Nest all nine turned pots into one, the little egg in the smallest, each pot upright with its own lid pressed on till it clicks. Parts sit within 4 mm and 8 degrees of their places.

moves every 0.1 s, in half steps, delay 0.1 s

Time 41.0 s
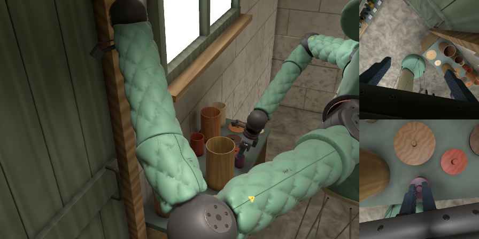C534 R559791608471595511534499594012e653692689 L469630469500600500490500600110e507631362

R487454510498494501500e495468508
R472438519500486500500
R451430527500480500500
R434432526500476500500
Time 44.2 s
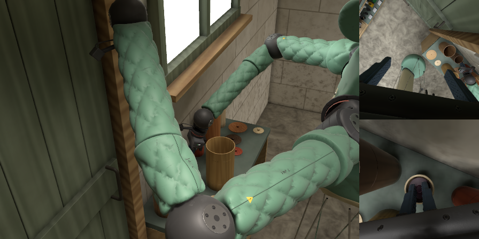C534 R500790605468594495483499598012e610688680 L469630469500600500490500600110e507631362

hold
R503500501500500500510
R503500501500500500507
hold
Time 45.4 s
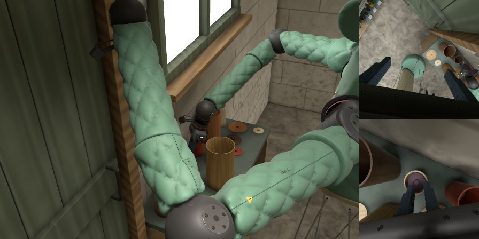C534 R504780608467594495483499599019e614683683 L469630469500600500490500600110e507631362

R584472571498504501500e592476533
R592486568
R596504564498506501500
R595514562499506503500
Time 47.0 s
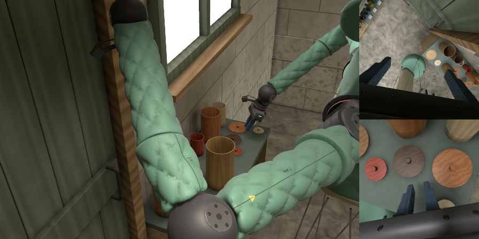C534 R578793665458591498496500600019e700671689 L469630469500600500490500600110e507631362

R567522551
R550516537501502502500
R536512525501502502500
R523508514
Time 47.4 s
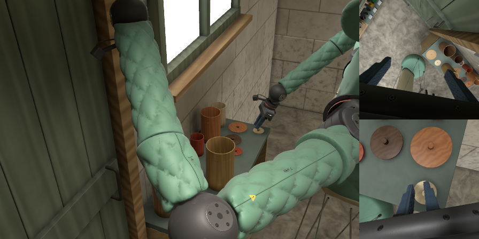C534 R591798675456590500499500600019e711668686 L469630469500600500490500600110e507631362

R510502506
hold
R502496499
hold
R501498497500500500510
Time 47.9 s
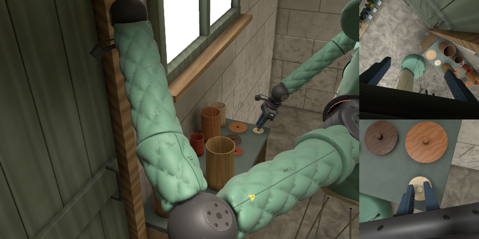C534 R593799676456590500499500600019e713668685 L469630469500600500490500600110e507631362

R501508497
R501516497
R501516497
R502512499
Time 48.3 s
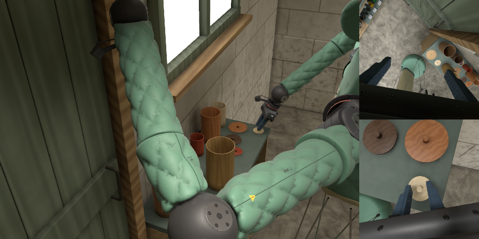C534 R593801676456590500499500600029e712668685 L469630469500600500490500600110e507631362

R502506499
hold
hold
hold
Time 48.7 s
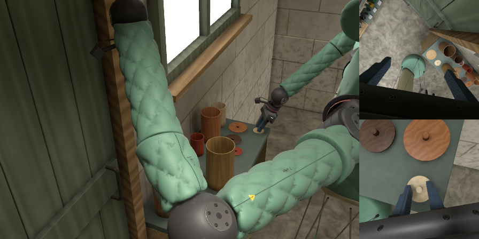C534 R593803676456590500499500600029e711669686 L469630469500600500490500600110e507631362

hold
hold
R500496496
hold
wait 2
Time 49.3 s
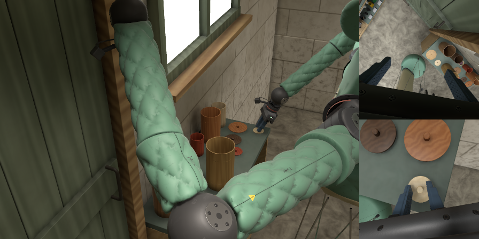C534 R593803676456590500499500600029e711669686 L469630469500600500490500600110e507631362

R501498497500500500470
hold
hold
hold
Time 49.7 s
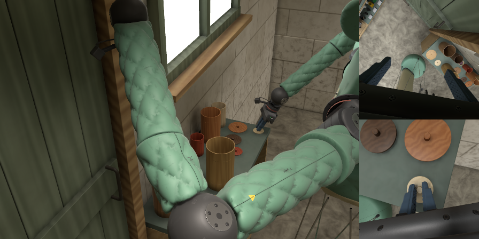C534 R593803676456590500499500600013e711669686 L469630469500600500490500600110e507631362

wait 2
R499490498
R494480494
R482472481501498502500
R466470462501496502500e471500510
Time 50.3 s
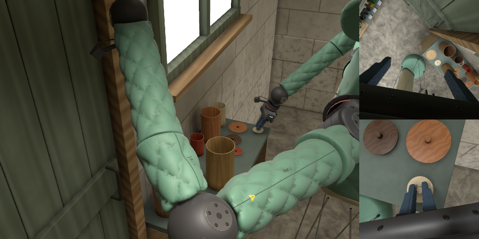C534 R592800675456590500499500600012e711669685 L469630469500600500490500600110e507631362

R446470444500492500500
R429472433500490500500
R424474427500490500500
R419472427500490500500
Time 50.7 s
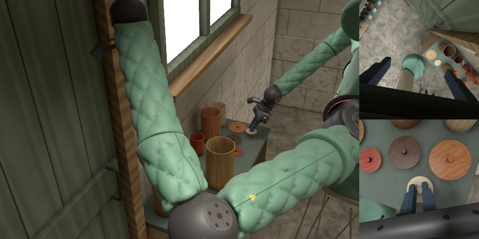C534 R579795663456590497494500600012e704670688 L469630469500600500490500600110e507631362

R419470427500490500500
R420470429500490500500e413516517
R420470429500490500500e404514515
R420472429500490500500e402516512
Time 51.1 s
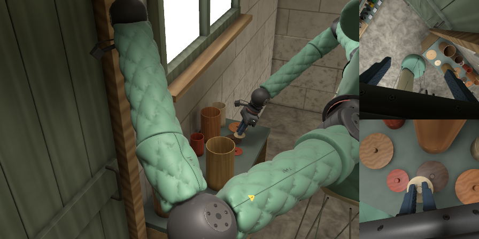C534 R562789648456590494486500599012e688674691 L469630469500600500490500600110e507631362

R419472427500490500500e400516508
R419470427498490501500e398512505
R422468428498490501500e398512501
R425470429500490500500e396512497
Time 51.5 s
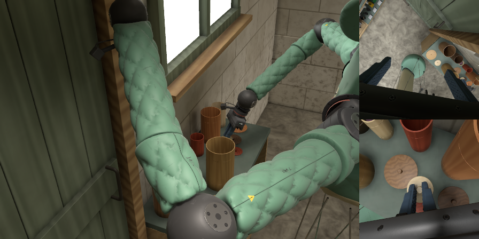C534 R544784633457590491479500598012e669677693 L469630469500600500490500600110e507631362

R422468428501490502500e391508493
R420470429501488502500
R414476435500488500500
R410484447500490500500
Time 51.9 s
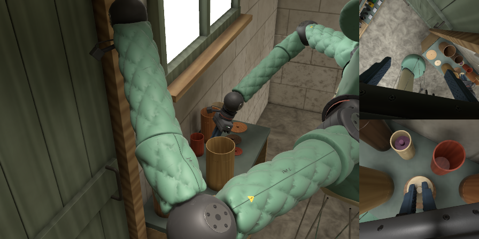C534 R527778618458590488471500596012e648678692 L469630469500600500490500600110e507631362

R407492453498490501500e390506475
R413504459498492501500e394510470
R425510464501496502500e407516469
R442514469e425516472
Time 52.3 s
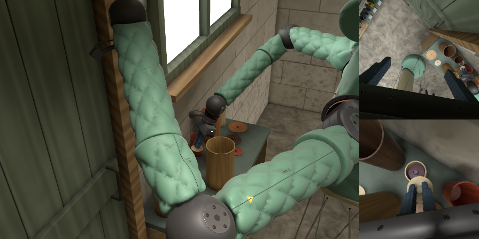C534 R508778609459590485465500594012e627680688 L469630469500600500490500600110e507631362

R461512477e444516477
R478508483
R491504489
hold
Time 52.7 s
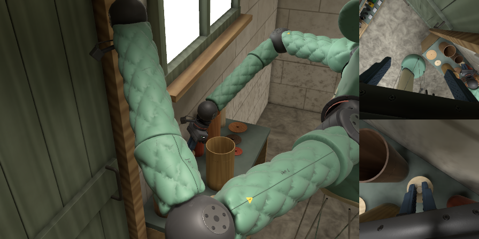C534 R500781604459590485465500594012e616682684 L469630469500600500490500600110e507631362

hold
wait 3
R504498502
hold
hold
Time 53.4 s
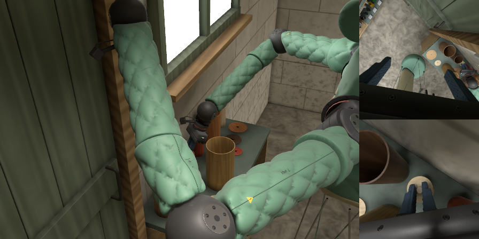C534 R500781604458590485465499594012e615683683 L469630469500600500490500600110e507631362

hold
R504504502
R502510503
R502514503
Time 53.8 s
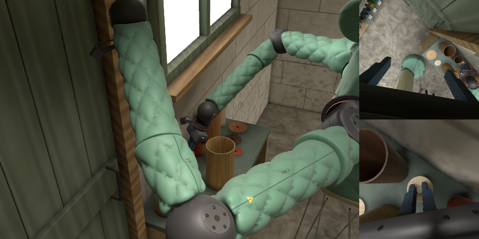C534 R500782604458590485465499594012e616683683 L469630469500600500490500600110e507631362

R503512501
R504512500
R504512500
hold
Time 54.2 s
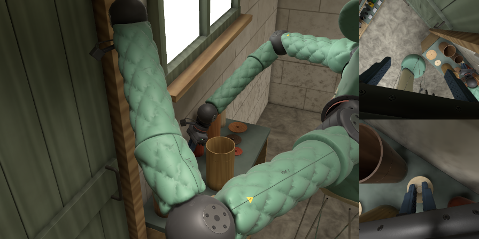C534 R500784605458589485465499594012e616685683 L469630469500600500490500600110e507631362

hold
R503508501
hold
R503506501
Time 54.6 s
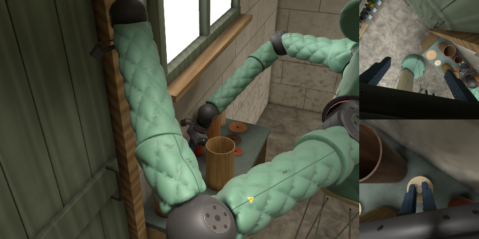C534 R500784605458589485465500594012e616685683 L469630469500600500490500600110e507631362

R503492501
R504474502499502498500
R509442507500508500500e504474507
R517416513500514500500e514462512
R528400523500524500500e529460518
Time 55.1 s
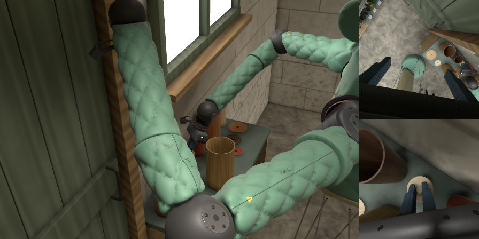C534 R500780605458590486468500595012e617683684 L469630469500600500490500600110e507631362

R534406529500532500500e534466517
R537412538500538500500e538468517
R535430542500538500500
R531450551500538500500
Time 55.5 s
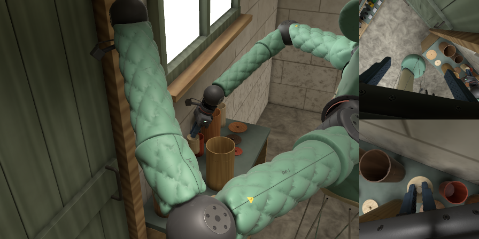C534 R506760611456590495489500599012e626674688 L469630468500600500490500600110e507631362

R529470560500536500500
R521490567500536500500
R510504567500534500500e516504504
R501512560500528500500e505504501
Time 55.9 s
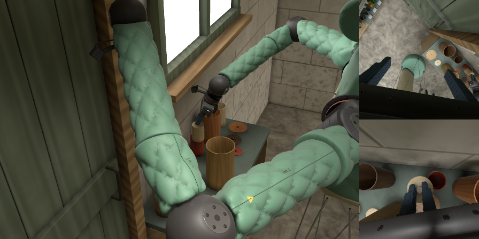C534 R512753623456590507516500599012e635673691 L469630469500600500490500600110e507631362

R494510552500522500500
R493508535500514500500
R494504522501510502500
R499500510
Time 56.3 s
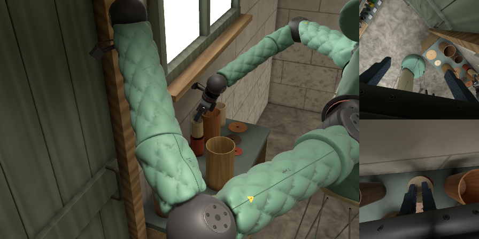C534 R511756634459590514532500595012e637673691 L469630469500600500490500600110e507631362

hold
hold
hold
R503502498
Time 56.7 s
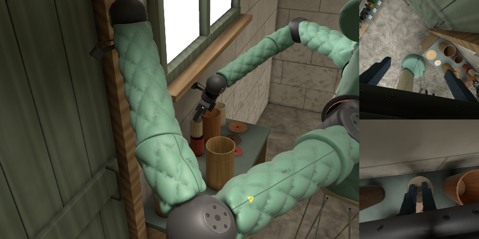C534 R510756635458590515534500594012e637674691 L469630469500600500490500600110e507631362

R504510495
R505518497
R504524500
R503536501
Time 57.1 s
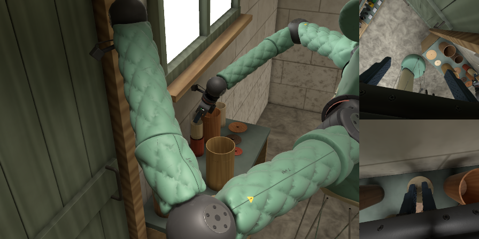C534 R510759635458590515534500594012e637675691 L469630469500600500490500600110e507631362

R503550501e479520492
R503568501
R503574501
R504570500
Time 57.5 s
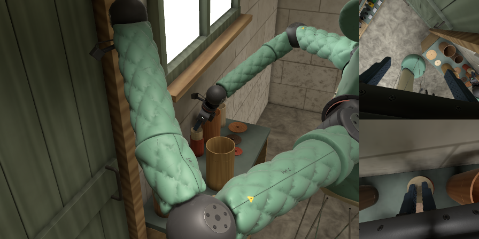C534 R510772635458590515534500594012e635679690 L469630469500600500490500600110e507631362

R503554501500500500500
R503538501
R504522500
hold
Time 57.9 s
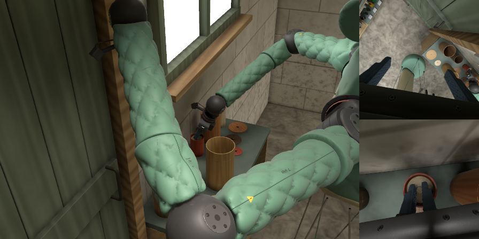C534 R510783635459590515534500594012e634686688 L469630469500600500490500600110e507631362

R503500501
hold
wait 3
R503498501500500500515
hold
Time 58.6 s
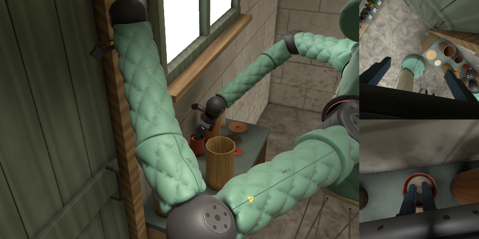C534 R510783635459590515534500594012e634687688 L469630469500600500490500600110e507631362

hold
hold
R502490499e487494498
R502474499e491488501
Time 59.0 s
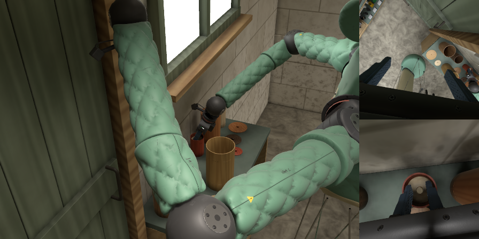C534 R510784635459590515534500594027e634687688 L469630469500600500490500600110e507631362

R509460499e500482504
R521454499e511480507
R543464498501504502500e526488508
R565480496502506503500e543496509
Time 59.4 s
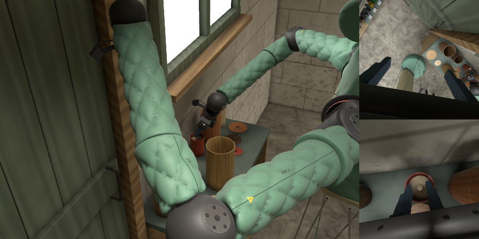C534 R512777634459590515534500594027e636683689 L469630469500600500490500600110e507631362

R586506495501508506500e558510507
R597528498502510508500e569520506
R599548502502510508500
R595558504504510507500
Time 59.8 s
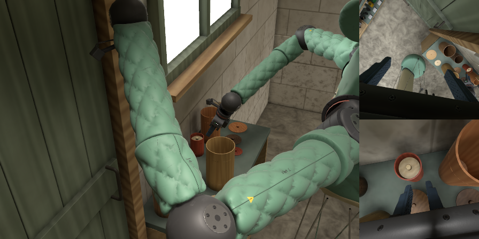C534 R528778633456588519540500592027e649684691 L469630469500600500490500600110e507631362

R591564504504510507500
R585560503502510508500
R576554503502508508500e545522494
R562544502503506505500
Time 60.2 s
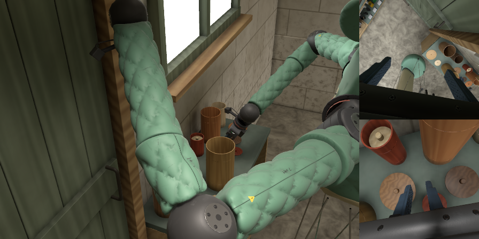C534 R547790634453585524546500589027e664691690 L469630469500600500490500600110e507631362

R543532502502506503500
R529520501502504503500
R517508501
R509502499
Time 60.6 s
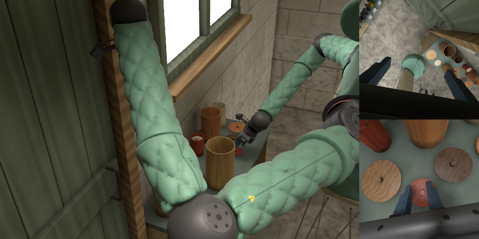C534 R557798635451583528550500587027e670694689 L469630469500600500490500600110e507631362

hold
hold
hold
R500510500500500500503
R500520500
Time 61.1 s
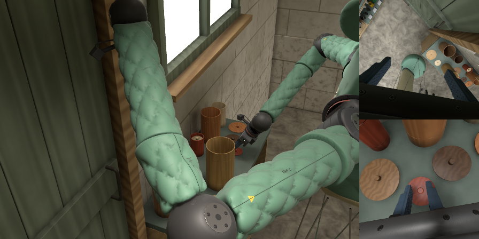C534 R558798634451583528550500587027e671694689 L469630469500600500490500600110e507631362

R502522499
R503514501
R503506501
hold
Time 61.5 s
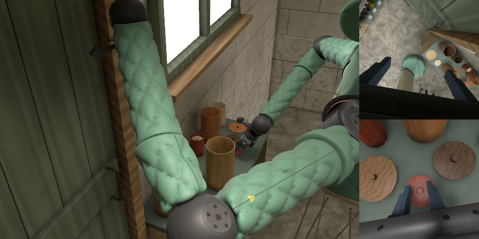C534 R557803634451583528550500587030e670696689 L469630469500600500490500600110e507631362

hold
hold
R503498501500500500469
hold
hold
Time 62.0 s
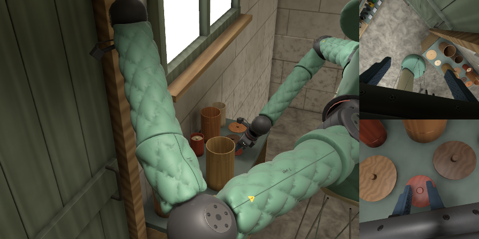C534 R557803634451583528550500587030e670696689 L469630469500600500490500600110e507631362

hold
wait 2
R500490500
R500476500
R491458501e490480506
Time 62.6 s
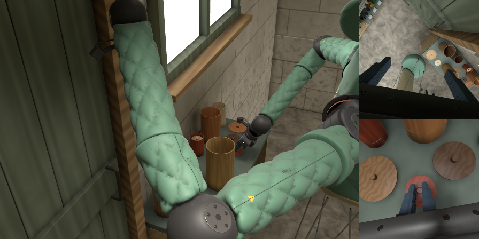C534 R557801634451583528550500587012e670696689 L469630469500600500490500600110e507631362

R475440501
R454426502
R438418502
R428420501e444474508
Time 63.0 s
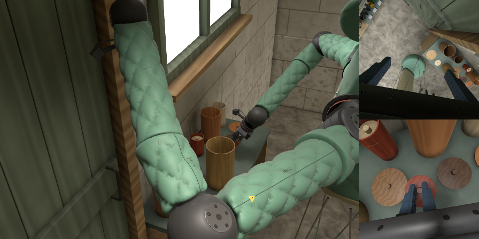C534 R550789635451583528550500587012e668691690 L469630469500600500490500600110e507631362

R423422500
R418434500
R414448500
R409468501e417496494
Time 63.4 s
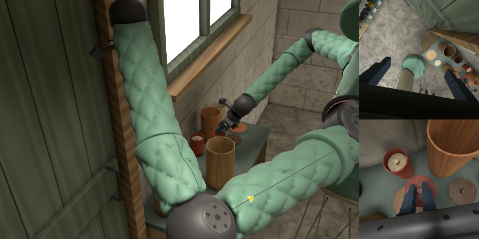C534 R533774635452583528550500587012e657687691 L469630469500600500490500600110e507631362

R412492501e414504489
R424508501e424512485
R440516501e438514486
R459512501
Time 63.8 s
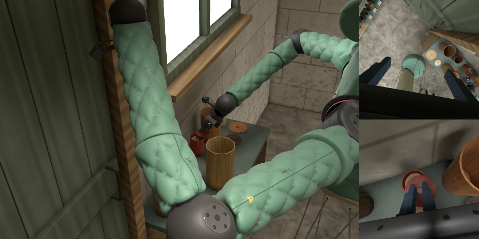C534 R515774635452583528550500587012e641687689 L469630469500600500490500600110e507631362

R475508501
R488502500
hold
R501498502
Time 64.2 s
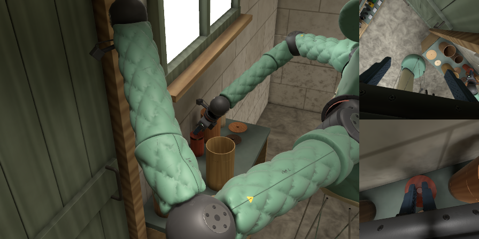C534 R510776635451583528550500587012e635689688 L469630469500600500490500600110e507631362

hold
hold
R503504501
R504510500
